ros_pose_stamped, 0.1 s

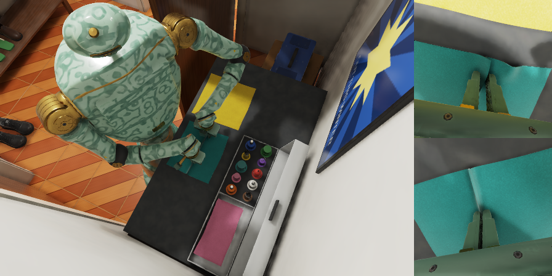R 282 45 13, 0 0 -100, -92 -39 0, 2. L 227 177 13, 0 0 -100, 92 39 -1, 11. Base. Camera 657 -117 1299, -30 20 -93, 65 76 -5
right_pose: {position: {x: 0.2825, y: 0.0451, z: 0.0134}, orientation: {x: 0.832, y: -0.554, z: 0.001, w: 0.001}}
right_gripper: {position: 0.0022}
left_pose: {position: {x: 0.2267, y: 0.1768, z: 0.0134}, orientation: {x: -0.552, y: -0.834, z: 0.003, w: 0.001}}
left_gripper: {position: 0.0115}
base: {forward: 0.0000, left: 0.0000, turn_left: 0.000}

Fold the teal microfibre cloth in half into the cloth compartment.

right_pose: {position: {x: 0.2828, y: 0.0451, z: 0.0121}, orientation: {x: 0.832, y: -0.554, z: 0.001, w: 0.001}}
right_gripper: {position: 0.0036}
left_pose: {position: {x: 0.2246, y: 0.1766, z: 0.0101}, orientation: {x: -0.552, y: -0.834, z: 0.005, w: 0.002}}
left_gripper: {position: 0.0096}
